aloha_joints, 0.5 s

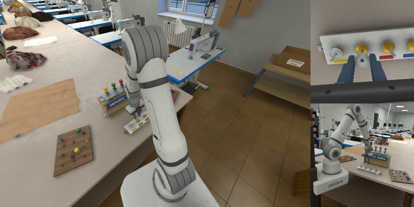R joints 0 26 124 0 30 -17, 484 1 88, -1 0 -100, 30 -95 0, 27. Torso joints 488. Base. Camera -6 113 730, 61 -32 -73, -46 -89 0
[-0.003, 0.448, 2.169, -0.004, 0.531, -0.298, 0.25, 0.488, 0.000, 0.000, 0.000]

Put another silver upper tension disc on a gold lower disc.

[-0.004, 0.456, 2.171, -0.004, 0.521, -0.297, 0.14, 0.488, 0.000, 0.000, 0.000]
